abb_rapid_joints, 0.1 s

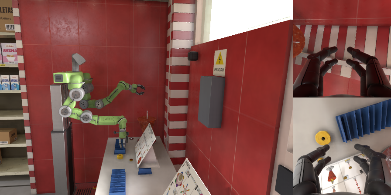R joints -6 -34 92 29 40 -98 -40, 469 -113 116, 7 19 -98, 26 94 20, 62, tips 18 -39 147, 18 39 147, -18 39 146, -18 -39 146. L joints -20 -5 86 56 -20 -89 -123, 667 170 590, 87 43 -26, 23 11 97, 23, tips 19 19 146, 18 -20 147, -18 -20 147, -18 20 147. Torso joints 768. Base. Camera 484 -1811 864, 11 98 -17, 99 -11 1
T_ROB_R: MoveAbsJ [-5.7,-34.1,91.7,29.3,40.5,-97.8,-40.0], vmax, fine, tool0;
T_ROB_R: g_MoveTo 62.4;
T_ROB_R: Set_thumb [18.5,-39.2,146.6];
T_ROB_R: Set_index [18.4,39.2,146.6];
T_ROB_R: Set_middle [-18.4,39.2,146.5];
T_ROB_R: Set_ring [-18.4,-39.3,146.5];
T_ROB_L: MoveAbsJ [-20.1,-5.1,86.5,55.7,-20.3,-88.9,-123.2], vmax, fine, tool0;
T_ROB_L: g_MoveTo 23.0;
T_ROB_L: Set_thumb [18.7,19.4,146.2];
T_ROB_L: Set_index [18.4,-19.6,146.8];
T_ROB_L: Set_middle [-18.4,-19.5,146.7];
T_ROB_L: Set_ring [-18.4,19.6,146.5];
Set_torso [767.9];
Set_base [0.0,0.0,0.0];

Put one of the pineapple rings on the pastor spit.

T_ROB_R: MoveAbsJ [-6.0,-37.0,92.2,29.8,34.0,-100.3,-38.3], vmax, fine, tool0;
T_ROB_R: g_MoveTo 62.8;
T_ROB_R: Set_thumb [18.4,-39.3,146.6];
T_ROB_R: Set_index [18.4,39.5,146.6];
T_ROB_R: Set_middle [-18.4,39.0,146.4];
T_ROB_R: Set_ring [-18.4,-39.6,146.5];
T_ROB_L: Set_thumb [18.7,19.5,147.1];
T_ROB_L: Set_index [18.4,-19.9,146.4];
T_ROB_L: Set_middle [-18.4,-20.3,146.5];
